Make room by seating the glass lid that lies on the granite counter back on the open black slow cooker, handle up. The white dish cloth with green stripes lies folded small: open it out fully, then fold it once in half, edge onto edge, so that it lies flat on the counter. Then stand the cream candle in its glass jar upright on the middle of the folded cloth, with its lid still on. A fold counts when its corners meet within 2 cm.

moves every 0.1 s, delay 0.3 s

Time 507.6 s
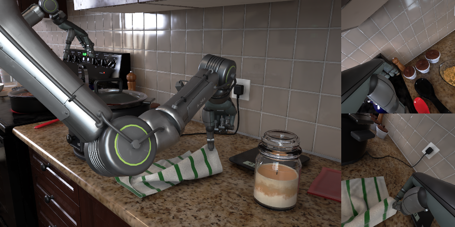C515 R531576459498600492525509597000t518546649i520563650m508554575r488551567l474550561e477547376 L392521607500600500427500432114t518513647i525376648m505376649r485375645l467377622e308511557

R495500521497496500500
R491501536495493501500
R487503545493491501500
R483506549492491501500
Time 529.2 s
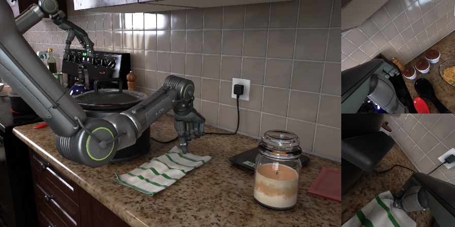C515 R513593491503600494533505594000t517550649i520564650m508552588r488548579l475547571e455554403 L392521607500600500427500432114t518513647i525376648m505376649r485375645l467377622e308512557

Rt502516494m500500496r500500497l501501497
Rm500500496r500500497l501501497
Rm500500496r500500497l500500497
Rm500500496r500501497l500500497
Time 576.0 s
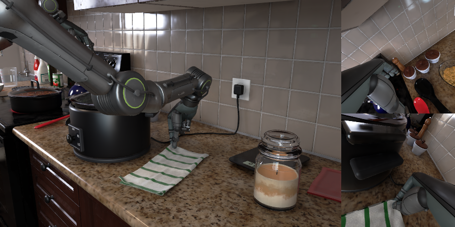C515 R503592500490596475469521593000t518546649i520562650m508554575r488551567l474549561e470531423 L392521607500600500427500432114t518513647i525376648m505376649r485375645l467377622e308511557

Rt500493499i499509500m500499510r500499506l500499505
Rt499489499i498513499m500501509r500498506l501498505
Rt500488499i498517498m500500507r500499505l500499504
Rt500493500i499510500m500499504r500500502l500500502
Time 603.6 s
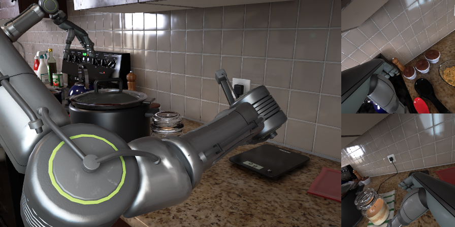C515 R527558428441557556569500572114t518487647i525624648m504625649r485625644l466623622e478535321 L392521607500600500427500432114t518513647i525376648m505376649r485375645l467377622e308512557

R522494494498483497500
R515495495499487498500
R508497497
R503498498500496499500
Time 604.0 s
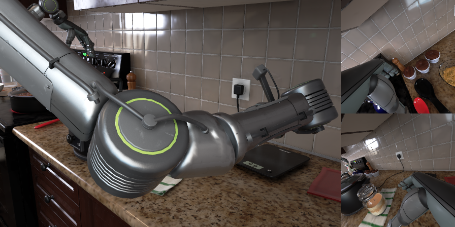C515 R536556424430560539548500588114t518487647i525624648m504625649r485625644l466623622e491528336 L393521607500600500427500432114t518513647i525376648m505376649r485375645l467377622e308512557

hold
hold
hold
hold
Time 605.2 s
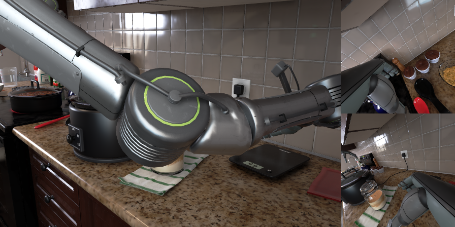C515 R541555423427562530538500593114t518487647i525624648m504625649r485625644l466623622e497524344 L392521607500600500427500432114t518513647i525376648m505376649r485375645l467377622e308512557

hold
hold
hold
hold
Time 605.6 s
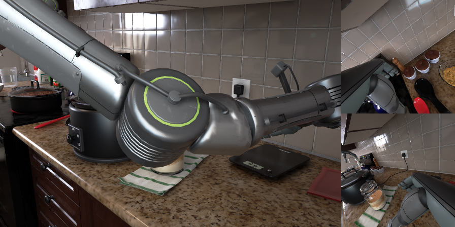C515 R540555423427562530538500593114t518487647i525624648m504625649r485625644l466623622e497524344 L392521607500600500427500432114t518513647i525376648m505376649r485375645l467377622e308512557

hold
hold
hold
hold
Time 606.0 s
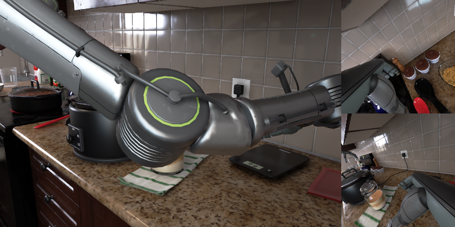C515 R540555423427562530538500593114t518487647i525624648m504625649r485625644l466623622e497524344 L392521607500600500427500432114t518513647i525376648m505376649r485375645l467377622e308512557

hold
hold
hold
hold
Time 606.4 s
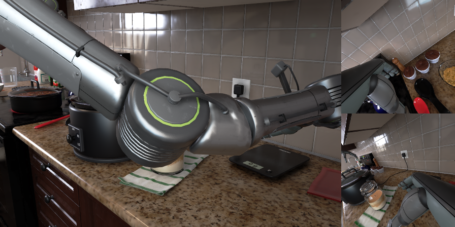C515 R540555423427562530538500593114t518487647i525624648m504625649r485625644l466623622e497524344 L392521607500600500427500432114t518513647i525376648m505376649r485375645l467377622e308512557

hold
hold
hold
hold
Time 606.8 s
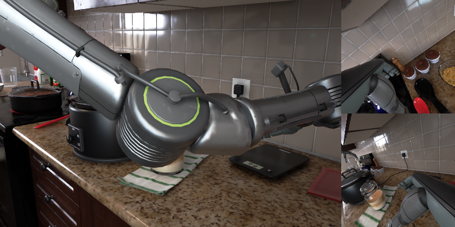C515 R540555423427562530538500593114t518487647i525624648m504625649r485625644l466623622e497524344 L392521607500600500427500432114t518513647i525376648m505376649r485375645l467377622e308512557

done
